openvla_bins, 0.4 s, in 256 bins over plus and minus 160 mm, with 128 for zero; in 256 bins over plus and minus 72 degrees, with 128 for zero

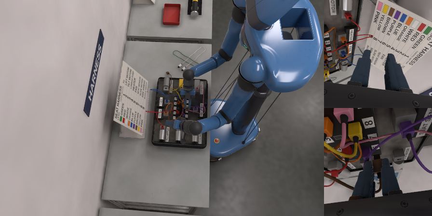R 169 -9 1969, 0 90 44, 100 4 -8, 17. L 47 90 1745, -58 -8 81, -79 -20 -59, 28. Base. Camera 1986, -4 -40 -91

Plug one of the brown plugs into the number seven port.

126 136 150 128 128 128 0 128 128 128 128 128 128 75 128 128 128
